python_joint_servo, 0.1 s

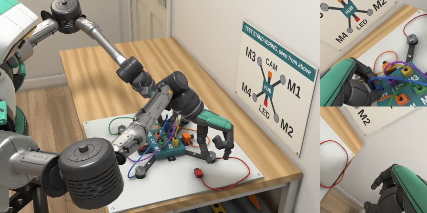R joints 122 52 -103 105 61 -82 49, 593 -251 141, 0 -36 -93, 100 -3 1, 16, tips 15 25 124, 15 69 126, 7 43 74, -10 40 66, -21 39 60. L joints 123 32 -113 108 -115 65 -95, 558 47 64, 0 -1 -100, -100 -1 0, 8, tips 15 -36 124, 23 -58 126, 6 -59 124, -10 -43 56, -22 -42 51. Torso joints 177. Base. Camera 211 -981 779, 26 82 -52, 95 -31 0
right.servo_j([2.124, 0.905, -1.790, 1.833, 1.062, -1.436, 0.862])
right.gripper.move(0.016)
right.move_thumb(0.015, 0.025, 0.124)
right.move_index(0.015, 0.069, 0.126)
right.move_middle(0.007, 0.043, 0.074)
right.move_ring(-0.010, 0.040, 0.066)
right.move_little(-0.021, 0.039, 0.060)
left.servo_j([2.146, 0.553, -1.976, 1.881, -2.010, 1.142, -1.654])
left.gripper.move(0.008)
left.move_thumb(0.015, -0.036, 0.124)
left.move_index(0.023, -0.058, 0.126)
left.move_middle(0.006, -0.059, 0.124)
left.move_ring(-0.010, -0.043, 0.056)
left.move_little(-0.022, -0.042, 0.051)
torso.move(0.177)
base.move(0.000, 0.000, 0.000)

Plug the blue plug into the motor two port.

right.move_index(0.015, 0.069, 0.125)
left.servo_j([2.133, 0.553, -1.972, 1.868, -2.009, 1.145, -1.620])
left.gripper.move(0.000)
left.move_thumb(0.017, -0.055, 0.117)
left.move_index(0.021, -0.047, 0.122)
left.move_middle(0.006, -0.050, 0.121)
left.move_little(-0.021, -0.041, 0.051)
